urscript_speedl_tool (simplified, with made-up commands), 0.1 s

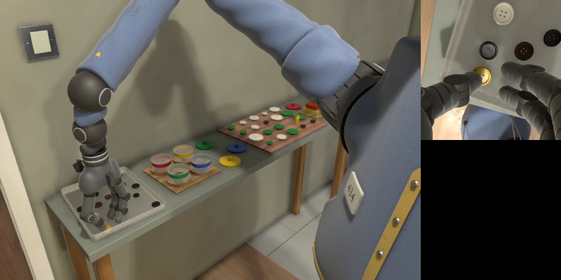R -291 578 722, -1 100 1, 55 0 84, 20, tips 0 -22 177, 15 20 178, -15 20 178. Base. Camera 612, -1 44 90, 100 3 0

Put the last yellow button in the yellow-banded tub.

speedl(in_tool([0.011, -0.037, -0.053, 0.00, 0.00, 0.00]), a=5)
rq_move(232)
set_thumb([0.000, 0.035, 0.000])
set_index([0.000, -0.034, -0.001])
set_middle([0.000, -0.034, 0.000])
set_base([0.000, 0.000, 0.00])
